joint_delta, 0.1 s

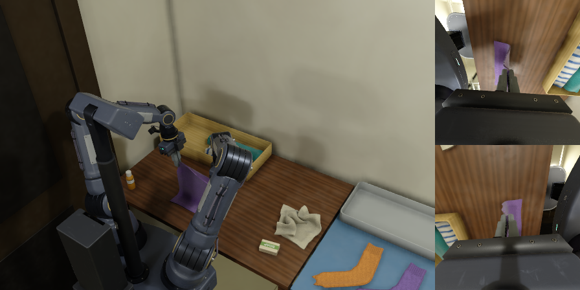R joints -15 25 15 105 -26 64 -47, 400 -83 161, -1 0 -100, -100 0 1, 4. L joints 5 15 23 107 -18 63 -64, 400 141 185, 0 -16 -99, 100 0 0, 3. Torso joints 493. Base. Camera -607 -828 1376, 62 47 -63, 57 -82 -5

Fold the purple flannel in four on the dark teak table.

R509531493481493490491498 L501529493489486482501497 B500500500
